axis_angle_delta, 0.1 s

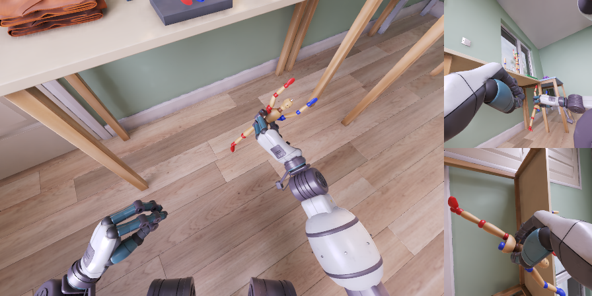R 720 -158 424, 98 -5 -20, 16 81 57, 24, tips 22 35 153, 33 78 154, 9 81 154. L 391 158 477, 56 -74 -37, -53 3 -85, 0, tips 21 -52 153, 34 -64 154, 9 -66 154. Base. Camera 326 0 946, 47 0 -88, 1 -100 0

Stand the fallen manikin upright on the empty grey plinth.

right position: -1.2 1.6 0.6; rotation: -0.61 -0.56 0.56 9.0; gripper: 1.0; thumb: -0.1 0.8 -0.2; index: 0.0 -0.3 -0.1; middle: 0.0 -0.3 0.0
left position: 0.0 0.0 0.0; thumb: 0.1 -0.1 0.0; index: -0.1 0.2 -0.1; middle: -0.1 0.1 -0.1
base: 0.0 0.0 0.0
